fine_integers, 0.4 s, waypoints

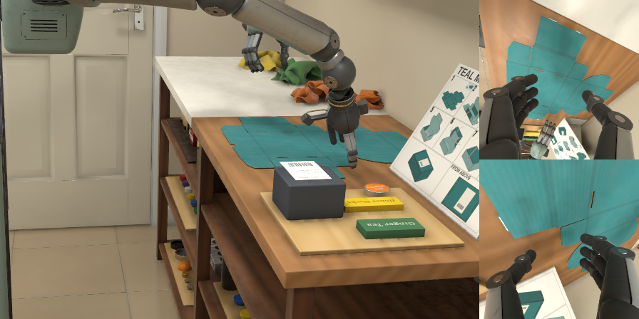R 748 -229 937, 31 37 -87, 2 92 40, 71, tips 0 -47 145, 23 42 147, 0 42 147, -23 42 147. L 655 169 1060, 17 -22 -96, 95 28 10, 72, tips 0 47 145, 23 -42 147, 0 -42 147, -23 -42 147. Base. Camera 73 -1895 1489, 23 92 -32, 97 -22 5
74768,-22939,93693,1259,27749,5719,7132,0,-4719,14538,2303,4182,14651,0,4183,14651,-2303,4183,14650,65502,16853,106029,17269,22845,-1086,7200,0,4741,14529,2303,-4229,14686,0,-4228,14686,-2303,-4228,14686,0,0,0

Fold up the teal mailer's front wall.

74722,-22938,93681,1255,27726,5752,6774,0,-4409,14444,2303,4082,14651,0,4083,14651,-2303,4083,14650,69486,16160,103236,9768,26230,-2769,6690,0,4324,14531,2303,-4129,14686,0,-4128,14686,-2303,-4128,14686,1,-9,4
